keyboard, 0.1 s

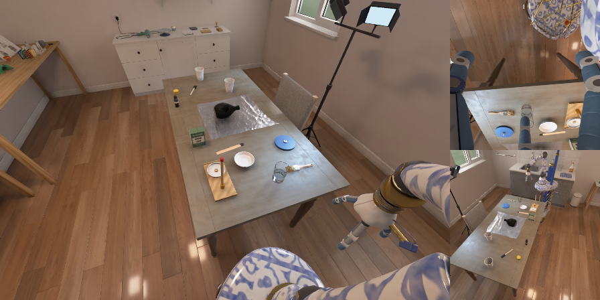R 389 552 202, 0 100 0, -96 0 29, 142, tips 0 -82 147, 71 41 147, -71 41 147. Base. Head 17 47. Camera 845, 0 73 68, 100 0 0

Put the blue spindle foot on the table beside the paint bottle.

B 21 -10 0.9
